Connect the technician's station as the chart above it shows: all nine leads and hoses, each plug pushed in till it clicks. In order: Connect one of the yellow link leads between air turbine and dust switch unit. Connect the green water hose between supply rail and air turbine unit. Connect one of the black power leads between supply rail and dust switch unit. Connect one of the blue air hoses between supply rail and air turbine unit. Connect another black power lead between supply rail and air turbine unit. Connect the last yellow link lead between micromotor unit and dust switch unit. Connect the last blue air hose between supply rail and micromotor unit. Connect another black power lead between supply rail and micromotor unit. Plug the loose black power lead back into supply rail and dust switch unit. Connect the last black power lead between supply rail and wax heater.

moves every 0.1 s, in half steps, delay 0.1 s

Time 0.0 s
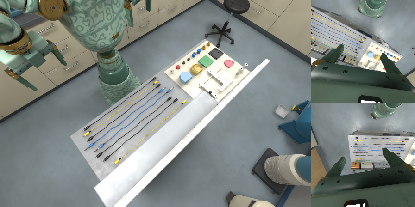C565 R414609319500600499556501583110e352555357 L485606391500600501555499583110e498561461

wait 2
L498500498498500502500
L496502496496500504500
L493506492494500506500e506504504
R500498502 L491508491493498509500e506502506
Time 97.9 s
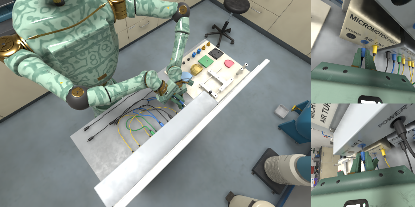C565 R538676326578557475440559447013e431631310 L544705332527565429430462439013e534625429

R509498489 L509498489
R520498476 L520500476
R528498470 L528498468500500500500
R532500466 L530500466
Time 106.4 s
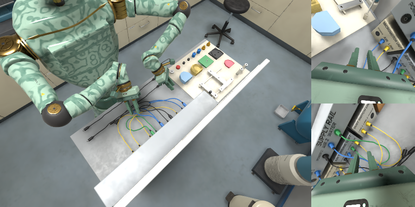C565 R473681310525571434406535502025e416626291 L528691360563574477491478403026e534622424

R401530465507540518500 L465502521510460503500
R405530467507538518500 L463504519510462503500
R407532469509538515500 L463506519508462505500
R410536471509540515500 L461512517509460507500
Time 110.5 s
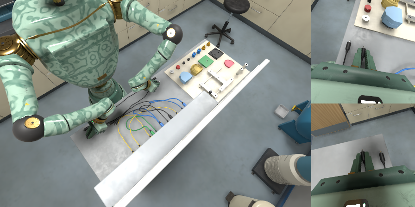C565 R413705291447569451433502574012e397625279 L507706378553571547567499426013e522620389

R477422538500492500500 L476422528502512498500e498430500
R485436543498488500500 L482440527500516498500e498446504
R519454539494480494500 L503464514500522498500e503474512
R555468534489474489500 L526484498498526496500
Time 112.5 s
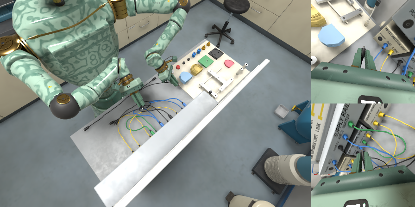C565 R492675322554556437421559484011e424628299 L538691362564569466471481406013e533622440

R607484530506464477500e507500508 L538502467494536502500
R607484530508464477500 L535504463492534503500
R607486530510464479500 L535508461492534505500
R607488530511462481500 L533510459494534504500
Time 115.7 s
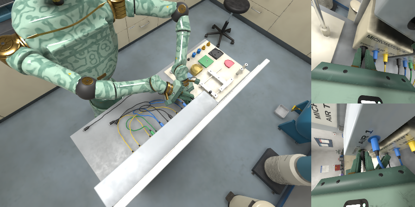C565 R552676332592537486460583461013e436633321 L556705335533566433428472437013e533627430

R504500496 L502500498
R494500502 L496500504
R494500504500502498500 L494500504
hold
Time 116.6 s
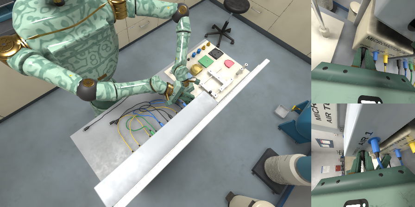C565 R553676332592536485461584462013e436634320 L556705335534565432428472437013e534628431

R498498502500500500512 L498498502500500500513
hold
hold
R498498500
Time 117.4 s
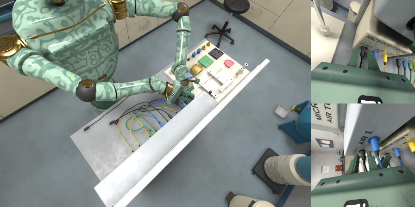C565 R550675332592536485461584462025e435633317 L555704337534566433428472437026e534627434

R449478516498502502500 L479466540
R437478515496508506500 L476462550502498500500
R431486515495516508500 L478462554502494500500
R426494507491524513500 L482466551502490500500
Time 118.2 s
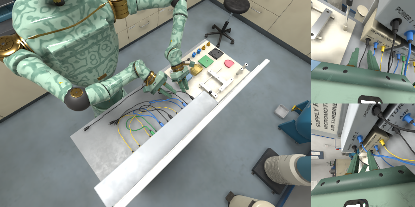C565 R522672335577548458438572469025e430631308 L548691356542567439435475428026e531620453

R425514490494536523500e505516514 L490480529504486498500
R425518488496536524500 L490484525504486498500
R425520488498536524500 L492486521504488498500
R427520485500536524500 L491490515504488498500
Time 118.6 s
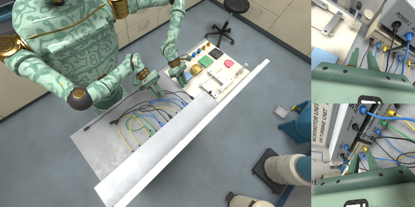C565 R507676332555558440421560485025e431635310 L546687361549568445442478422026e529621457

R427520485502536524500 L491492513504486500500
R427522485504536524500e504500506 L491494513504486500500
R427524485504534522500e510470503 L491494511504486498500
R429524483506536522500e512444501 L491494511504486498500
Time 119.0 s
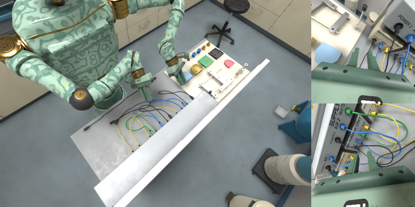C565 R492680329530566431412547506025e431635311 L545686364554569452450480416026e530621456

R428524481508538523500e510442501 L491494511504488498500
R429526483510536523500 L489494513504488500500
R429530485510536521500 L489494513504486500500
R431532483511536519500 L489492513504486500500
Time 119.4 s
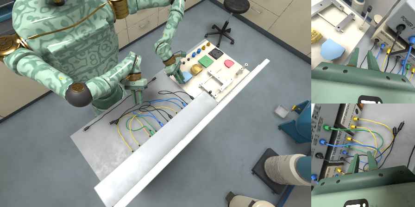C565 R478686326503573431411533530025e432626310 L543685366559570459458483411026e531621453

R433534483513538519500 L489494513504488500500
R435538483515536519500 L489494513504488498500
R437542483515536519500e482518475 L489494513504488498500
R439544482515536517500e476528470 L489494513504486500500
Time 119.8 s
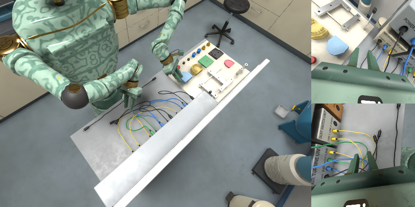C565 R464693323478578442418517555025e430626306 L541684369563570466466486407026e531621451

R438546480517536515500 L489492513504486500500
R443546482517532513500 L489492511504488500500
R449544484515530511500 L489494511504490500500
R463532491511522507500 L493496509502492500500
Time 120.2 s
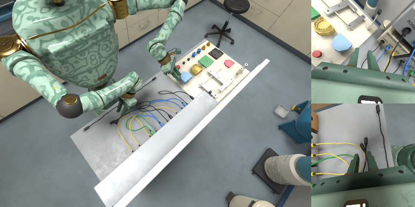C565 R452703319458581459433503574025e424632300 L538683371565571474474488404026e532620448

R479518493506512504500 L496498504502494500500
R492506499504506500500
hold
R498500500500500500500
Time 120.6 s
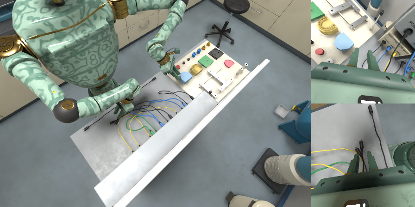C565 R450705318455582464437500578025e421634298 L538682372566571476477489403026e532620446

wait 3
R500498500
L502500500
hold
hold
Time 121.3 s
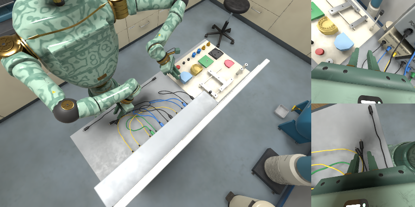C565 R450705318455581464437500578025e421634298 L538683372566571476477489403026e532620446

hold
R485502485493504509497
R470506470485508517500
R459512463481510519500
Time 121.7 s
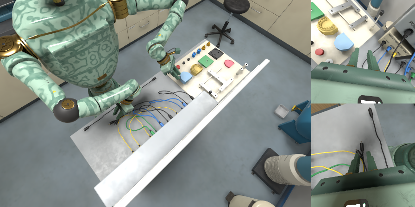C565 R447706315449577461439500579022e422633298 L538683372566571476477489403026e532620446

R459518463483510517500
R468524472491506511500e492520497
R477528484e485530493
R485526491
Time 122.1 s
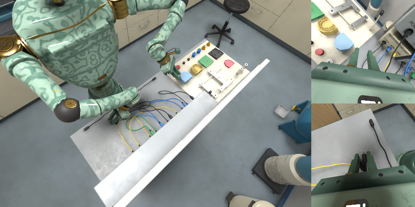C565 R440711309441569458443501582022e421637298 L538683372566572476477489403026e532620446

R492520497500500500497
R494512502
R496504504
R495500508
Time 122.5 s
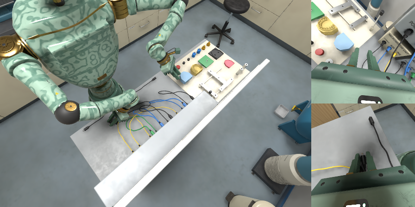C565 R439714309441569458443501582019e420639298 L538683372566572476477489403026e532620446

R497498512
R505498516
R513498515
R511500509
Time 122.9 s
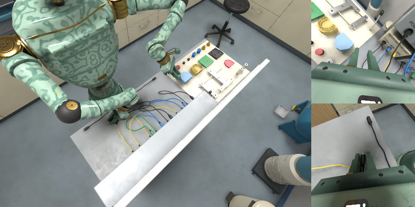C565 R440714312441569458443501582019e422639300 L538683372566571476477489403026e532620446

hold
hold
hold
hold
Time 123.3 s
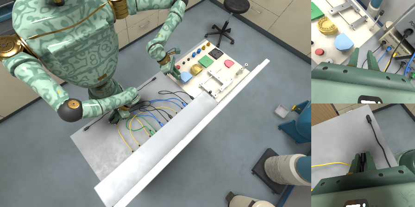C565 R440714312441569458443501582019e422639300 L538683372566571476477489403026e532620446

R502498504
R504498506500500500481
hold
hold
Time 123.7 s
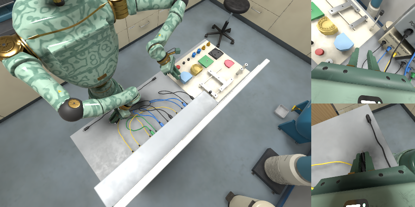C565 R441714313441569458443501582013e423639301 L538683372566571476477489403026e532620446

R500500500
hold
hold
hold
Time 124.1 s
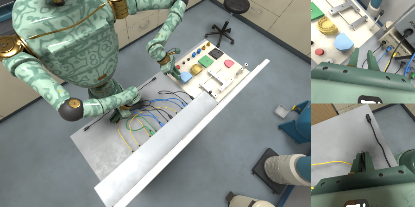C565 R441714313441569458443501582013e423639301 L538683372566571476477489403026e532620446

R489496491
R480494479
R474496472
R476500474
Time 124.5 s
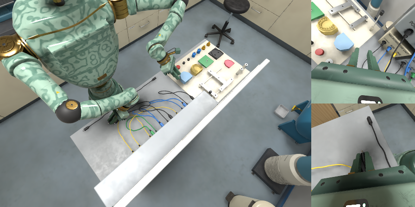C565 R438713309441569458443501582013e420638297 L538683372566571476477489403026e532620446

R485502485
R498504496500500500511
hold
R500500502
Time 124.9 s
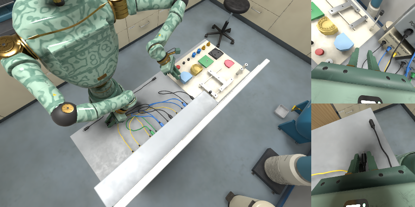C565 R436714308441569458443501582024e418638296 L538683372566572476477489403026e532620446

hold
hold
hold
R502500502
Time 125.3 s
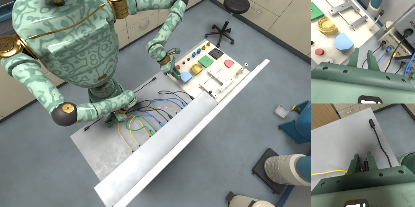C565 R436714308441569458443501582024e418638296 L538683372566571476477489403026e532620446

R502500504
R504498504
R502498502
hold
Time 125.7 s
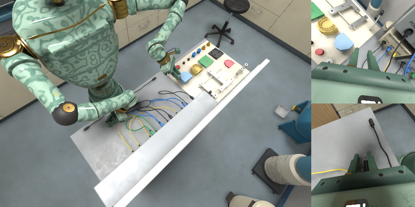C565 R437714308441569458443501582024e419638296 L538683372566571476477489403026e532620446

hold
R501500508500506500500
R505500516500510500500
R509500517498508500500
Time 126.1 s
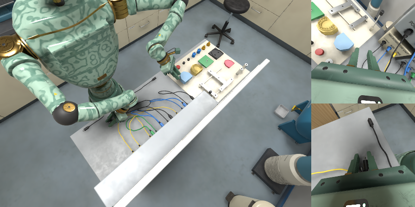C565 R437714310439569461446501584024e420638297 L538683372566571476477489403026e532620446

R511500513
hold
hold
hold
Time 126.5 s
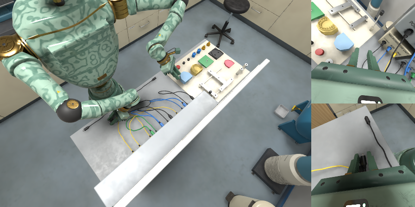C565 R439714311439569461447501585024e422638299 L538683372566571476477489403026e532620446

R500498500
R500498500500500498476
hold
hold
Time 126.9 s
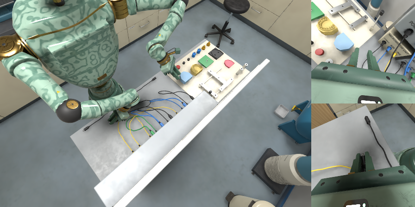C565 R439714311439569461447502585013e421638299 L538683372566571476477489403026e532620446

hold
hold
hold
R492492495e489500489
R481486485
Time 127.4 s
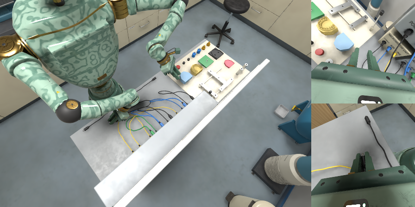C565 R438713311439569461447502585013e421638298 L538683372566572476477489403026e532620446

R470484472
R461486461500500502500
R452490453500498502500
R450494452500496502500
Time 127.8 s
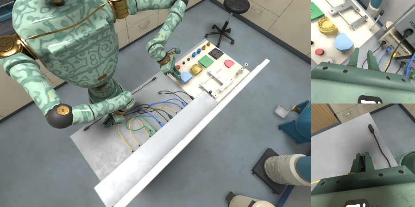C565 R431711303440569461446501584013e413635291 L538683372566571476477489403026e532620446

R450496450
R450498448500498502500e441500462
R448498448500496502500e437504463
R448498450
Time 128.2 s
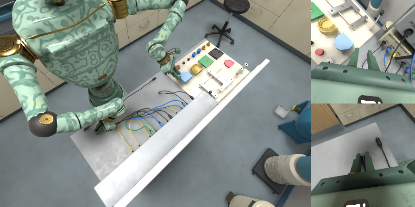C565 R419710292440569459444501583013e401634283 L538683372566572476477489403026e532620446

R455500455500496500500
R465502464
R489508487
R511512507
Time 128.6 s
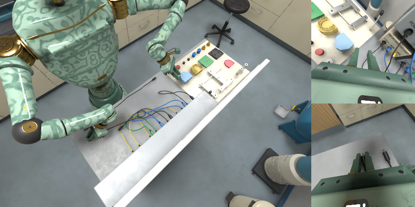C565 R414711286441569459443501582013e393635279 L538682372566571476477489403026e532620446

R523514516498498502500
R521512516
R513508511
R504502506
